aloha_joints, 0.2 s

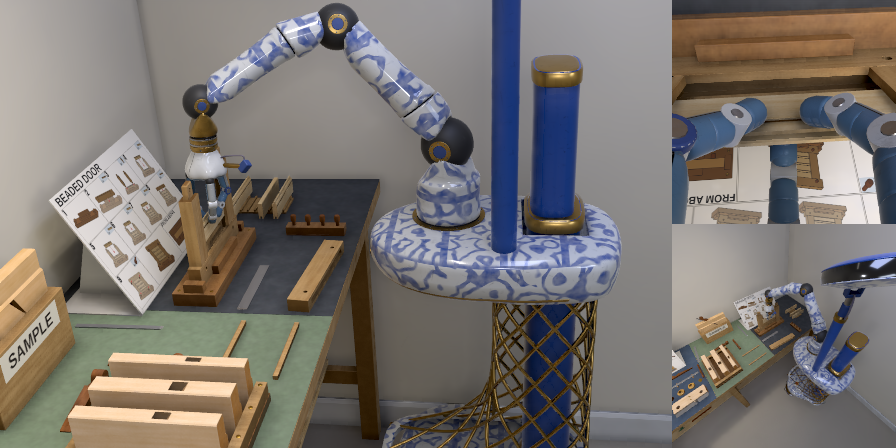R joints 14 37 34 87 -20 58 -34, 576 99 142, 5 6 -100, 53 85 8, 21, tips 0 -21 147, 19 9 147, -12 6 151. Torso joints 563. Base. Camera -49 1715 908, 19 -88 -43, -98 -17 -8
[0.236, 0.650, 0.592, 1.524, -0.349, 1.020, -0.592, 0.15, 0.000, -0.021, 0.147, 0.019, 0.009, 0.147, -0.012, 0.006, 0.151, 0.563, 0.000, 0.000, 0.000]

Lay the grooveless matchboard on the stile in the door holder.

[0.227, 0.679, 0.573, 1.555, -0.366, 0.959, -0.581, 0.04, 0.000, -0.020, 0.146, 0.018, 0.010, 0.146, -0.004, 0.002, 0.147, 0.563, 0.000, 0.000, 0.000]
